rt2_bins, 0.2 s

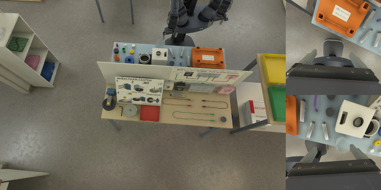R 373 -410 254, 0 0 -100, 0 -100 0, 110. L 377 30 298, 0 0 -100, 0 -100 0, 110. Base. Camera 1368 -919 1570, -35 8 -93, 25 97 -1

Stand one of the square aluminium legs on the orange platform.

0 128 128 128 128 128 128 0 128 128 128 128 128 128 0 128 105 126
